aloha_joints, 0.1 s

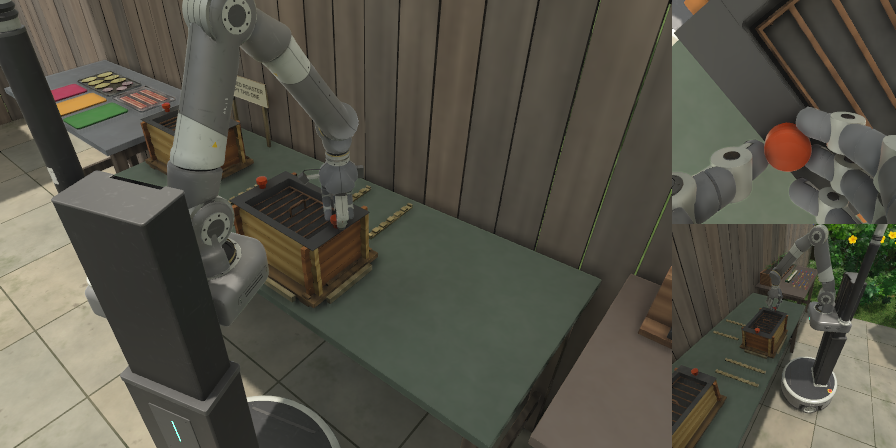R joints 16 16 -5 129 -8 41 -66, 433 -145 241, 0 0 -100, 86 52 0, 25, tips 0 -23 176, 30 17 176, 0 25 178, -30 16 176. Torso joints 827. Base. Camera -545 -602 1016, 72 35 -59, 41 -91 -4
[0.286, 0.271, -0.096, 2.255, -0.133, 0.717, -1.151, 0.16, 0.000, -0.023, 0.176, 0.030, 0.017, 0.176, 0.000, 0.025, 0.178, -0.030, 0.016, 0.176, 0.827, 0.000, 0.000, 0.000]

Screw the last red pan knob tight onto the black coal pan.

[0.211, 0.269, -0.183, 2.266, -0.091, 0.709, -0.750, 0.06, 0.000, -0.013, 0.173, 0.030, 0.017, 0.176, 0.000, 0.011, 0.174, -0.030, 0.015, 0.176, 0.827, 0.000, 0.000, 0.000]
